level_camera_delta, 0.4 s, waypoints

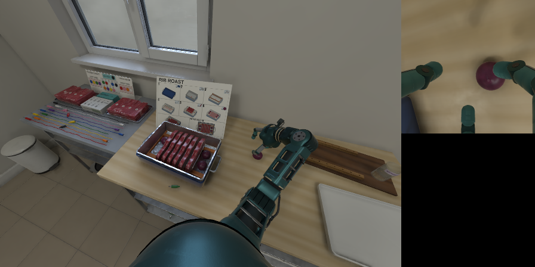R 286 564 447, -14 93 33, 38 36 -85, 68, tips 0 -43 152, 37 21 153, -37 21 153. Base. Head 0 47. Camera 639, 0 73 68, 100 0 0

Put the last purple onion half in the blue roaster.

R495500509467499485501i500500500m500500500 B500500501
